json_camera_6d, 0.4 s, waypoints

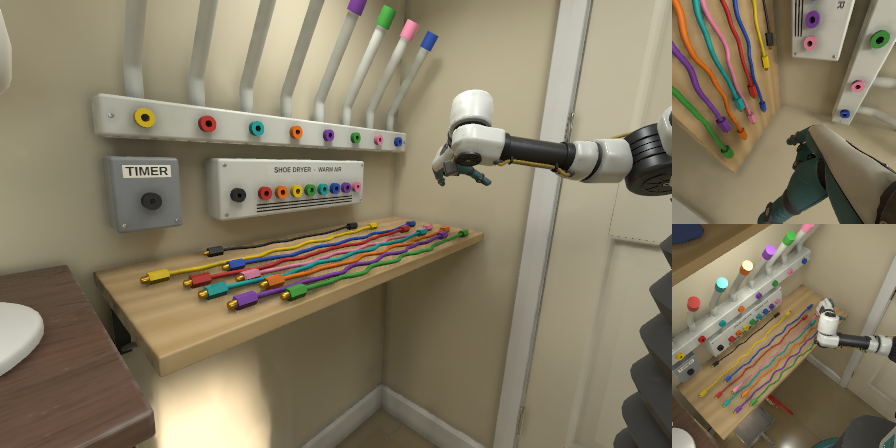R 311 -103 792, 66 49 57, -62 -8 78, 72, tips 15 -12 123, 15 106 124, 6 44 75, -10 40 66, -22 39 60. Base. Camera 979, 3 -98 -20
{"arm": {"position": [0.311, -0.103, 0.792], "rotation": [-0.432, 0.866, -0.252, -0.616, -0.080, 0.784], "gripper": 0.072, "thumb": [0.015, -0.012, 0.123], "index": [0.015, 0.106, 0.124], "middle": [0.006, 0.044, 0.075], "ring": [-0.010, 0.040, 0.066], "little": [-0.022, 0.039, 0.060]}, "base": [0.000, 0.000, 0.000]}

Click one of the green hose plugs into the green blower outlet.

{"arm": {"position": [0.310, -0.062, 0.801], "rotation": [-0.439, 0.862, -0.253, -0.616, -0.084, 0.783], "gripper": 0.072, "thumb": [0.015, -0.012, 0.123], "index": [0.016, 0.106, 0.124], "middle": [0.006, 0.043, 0.075], "ring": [-0.010, 0.040, 0.067], "little": [-0.021, 0.039, 0.060]}, "base": [0.000, 0.000, 0.000]}
